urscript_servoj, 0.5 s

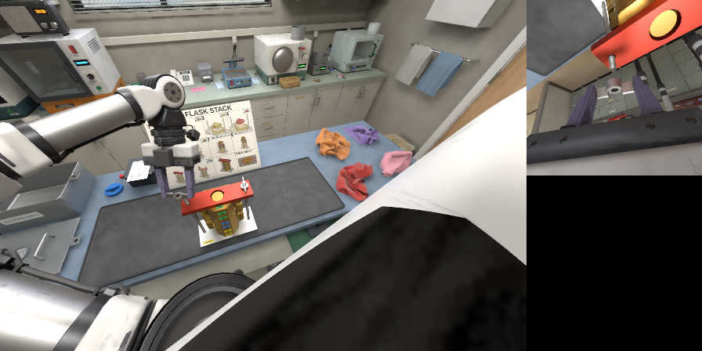R joints -52 115 82 115 49 113 -30, 564 -12 259, -41 29 -86, -59 -81 1, 53. Torso joints 671. Base. Camera 235 -44 610, 55 -37 -75, -56 -83 0
servoj([-0.9005, 2.0064, 1.4304, 1.9988, 0.8545, 1.9725, -0.5292])
rq_move(133)
set_torso([0.671])
set_base([0.000, 0.000, 0.0000])

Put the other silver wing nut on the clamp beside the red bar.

servoj([-0.8796, 2.0024, 1.4433, 1.9882, 0.8594, 1.9670, -0.5350])
rq_move(159)
